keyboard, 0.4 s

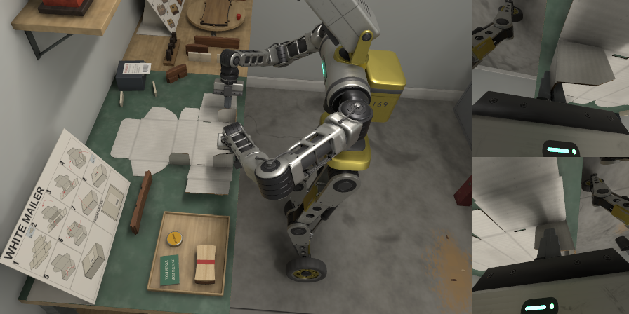R 2 1025 1088, -3 94 -34, 100 1 -7, 0. L 28 1030 889, 2 89 46, -100 -1 6, 3. Base. Camera 1082, 3 77 64, 100 -4 0

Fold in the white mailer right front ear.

R> d18 s45 L> x2
